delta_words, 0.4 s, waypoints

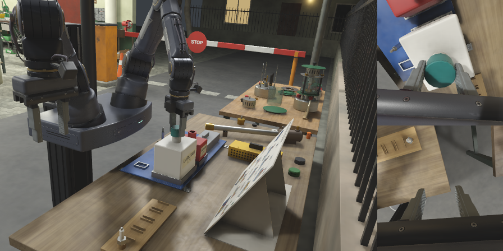R -269 256 597, 0 100 0, -58 0 -82, 48. L -12 401 1021, 0 100 0, 61 0 -79, 45. Base. Camera 592, 3 35 94, 100 -7 0

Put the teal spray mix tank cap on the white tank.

R right 1 tipaway 0 L down 2 cw 51 close 9 B500500500
